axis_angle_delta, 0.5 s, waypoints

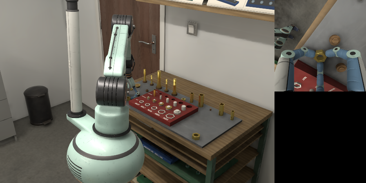R 374 390 839, 0 0 -100, 98 18 0, 31, tips 0 -23 132, 21 12 133, -21 12 132. Base. Camera -627 -891 1681, 58 69 -44, 76 -65 -3

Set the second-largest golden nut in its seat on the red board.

position: -0.1 0.1 -0.3; rotation: 0.55 -0.79 0.25 0.1; gripper: 1.1; thumb: 0.0 0.6 -0.2; index: -1.0 -0.5 -0.5; middle: 0.9 -0.5 -0.5
